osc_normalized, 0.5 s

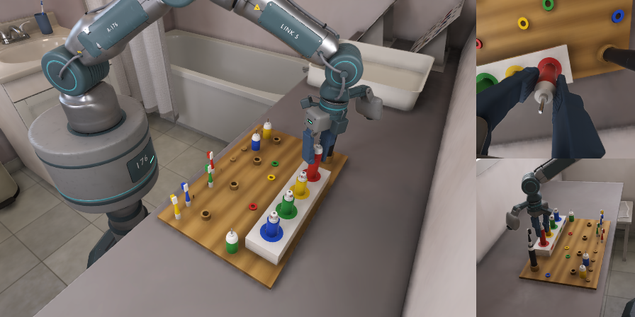R 710 23 121, -2 0 -100, 74 68 -1, 27. Camera 666 -603 616, -21 73 -65, 96 28 0

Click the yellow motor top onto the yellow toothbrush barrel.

[0.004, 0.007, 0.031, 0.000, 0.000, 0.000, 0.15]
